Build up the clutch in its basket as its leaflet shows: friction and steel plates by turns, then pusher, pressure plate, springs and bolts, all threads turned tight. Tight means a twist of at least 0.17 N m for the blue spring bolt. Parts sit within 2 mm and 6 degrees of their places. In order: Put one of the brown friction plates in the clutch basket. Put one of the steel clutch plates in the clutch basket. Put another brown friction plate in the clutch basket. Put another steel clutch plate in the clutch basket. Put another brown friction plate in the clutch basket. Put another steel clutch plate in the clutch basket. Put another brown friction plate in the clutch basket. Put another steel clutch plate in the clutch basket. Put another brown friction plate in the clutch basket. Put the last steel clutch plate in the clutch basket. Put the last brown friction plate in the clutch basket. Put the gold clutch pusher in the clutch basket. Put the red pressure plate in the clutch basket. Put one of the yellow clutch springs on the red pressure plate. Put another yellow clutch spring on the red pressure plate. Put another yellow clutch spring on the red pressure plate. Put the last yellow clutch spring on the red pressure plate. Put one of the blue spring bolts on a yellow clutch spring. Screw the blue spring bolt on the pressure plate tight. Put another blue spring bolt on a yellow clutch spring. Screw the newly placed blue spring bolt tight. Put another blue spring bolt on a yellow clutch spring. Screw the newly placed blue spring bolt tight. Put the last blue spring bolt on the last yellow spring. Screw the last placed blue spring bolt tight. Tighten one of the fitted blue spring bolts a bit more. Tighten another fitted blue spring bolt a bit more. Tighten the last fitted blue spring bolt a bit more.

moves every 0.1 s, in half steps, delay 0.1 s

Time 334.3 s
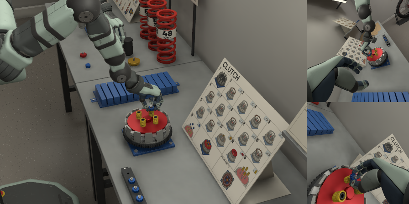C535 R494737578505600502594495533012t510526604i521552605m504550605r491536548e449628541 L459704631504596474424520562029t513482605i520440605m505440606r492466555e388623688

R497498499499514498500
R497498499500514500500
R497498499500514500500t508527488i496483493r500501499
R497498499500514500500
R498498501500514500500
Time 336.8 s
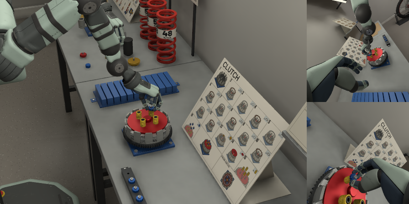C535 R493737578506600500600494497013t511526604i520552606m504551605r491537546e448628555 L459704631504596474424520562029t513482605i520440605m505440606r492466555e388623688

R497498499500502500500
hold
hold
R498498501500504500500
R498498501500508500500
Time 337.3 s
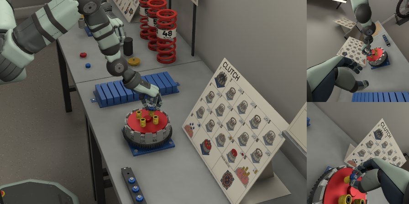C535 R493737578505600500600495497013t511526604i520552606m505551605r491537546e448628555 L459704631504596474424520562029t513482605i520440605m505440606r492466555e388623688

R498498501502508499500
R498498501502508499500t511526488i497481492
R496498502500510500500
R497498503500508500500
Ri492479491m500492497
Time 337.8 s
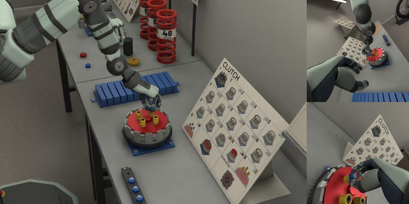C535 R493737577505600499599495489011t513526604i525551606m505549604r491537546e448629557 L459704630504596474424520562029t513482605i520440605m505440606r492466555e388623688

Rt510525489
hold
Rt510523490i490482491m499493497
Rt508517494i490484493m499495498
Rt503506499i496496499m500498500
Rt501500500i501500500m501500500
